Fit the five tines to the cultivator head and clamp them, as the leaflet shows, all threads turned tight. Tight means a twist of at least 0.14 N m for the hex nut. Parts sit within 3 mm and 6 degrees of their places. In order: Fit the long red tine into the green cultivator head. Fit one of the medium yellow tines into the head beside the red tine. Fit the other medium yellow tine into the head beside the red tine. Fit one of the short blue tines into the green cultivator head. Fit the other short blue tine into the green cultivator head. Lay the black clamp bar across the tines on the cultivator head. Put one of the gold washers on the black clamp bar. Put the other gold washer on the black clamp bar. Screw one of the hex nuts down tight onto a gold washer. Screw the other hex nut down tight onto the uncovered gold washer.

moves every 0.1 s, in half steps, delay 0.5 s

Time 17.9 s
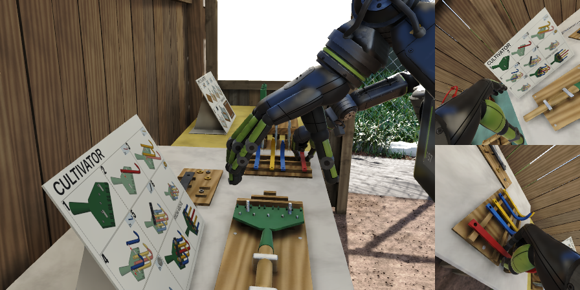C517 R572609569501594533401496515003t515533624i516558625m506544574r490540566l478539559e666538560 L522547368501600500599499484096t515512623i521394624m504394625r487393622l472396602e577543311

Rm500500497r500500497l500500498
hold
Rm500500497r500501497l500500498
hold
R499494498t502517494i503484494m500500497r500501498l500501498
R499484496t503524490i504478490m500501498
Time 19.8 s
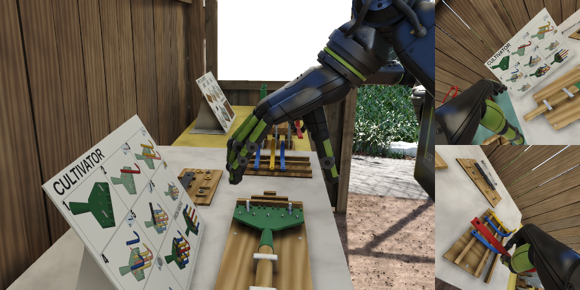C517 R562580554501594535401496515001t515535624i516558625m507545563r490543556l478542551e655542565 L522547368501600500599499485096t515512623i521394624m504394625r487393622l472396602e577543311

R475498448504502499500e412522495
R475498445
R477498444503500500500
R478498445503500500500
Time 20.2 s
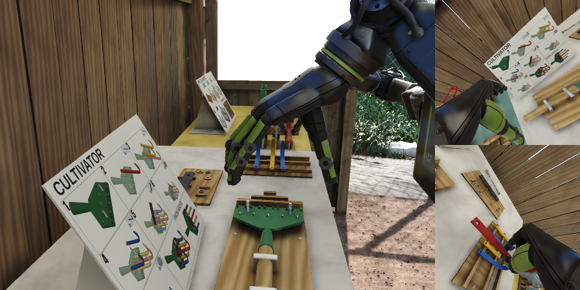C517 R553579541502593537401496515001t515535624i516558625m507545563r490543556l478542551e634551568 L522547368501600500599499484096t515512623i521394624m504394625r487393622l472396602e577543311

R481498446
R482498444504500499500e424502475
R482498444e430482472
R482498437503500500500e429470468
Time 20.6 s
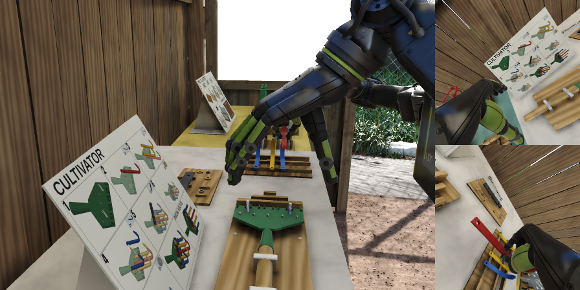C517 R548579529502592539401496516001t515535624i516558625m507545563r490543556l478542551e615555566 L522548368501600500599499485096t515512623i521394624m504394625r487393622l472396602e577543311

R481498417503500500500e411460449
R479498403504500499500e402440433 Le498500501
R477498400504500499500e408428421
R476502403504502499500e418434417
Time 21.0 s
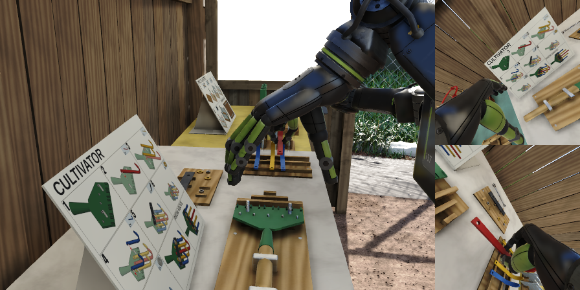C517 R544579519503591541401496516001t515535624i516558625m507545563r490543556l478542551e603557562 L522548368501600500599499485096t515512623i521394624m504394625r487393622l472396602e577543311

R474512407e431442414
R475528420500500500500e449448423
R480548441e463468437
R488556463e476482455
